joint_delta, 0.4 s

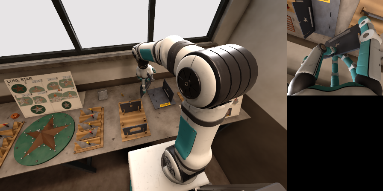R joints -8 7 108 -14 55 -35, 574 19 243, 21 -18 -96, 64 77 0, 1, tips 0 -7 143, 90 -29 145, 6 7 144, -6 7 143, -89 -29 145. Torso joints 628. Base. Camera 18 169 750, 63 -15 -76, -23 -97 0

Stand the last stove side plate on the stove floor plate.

R567479528556452241499t500515488i499500500m488486487r509488490l500500500 B500500500
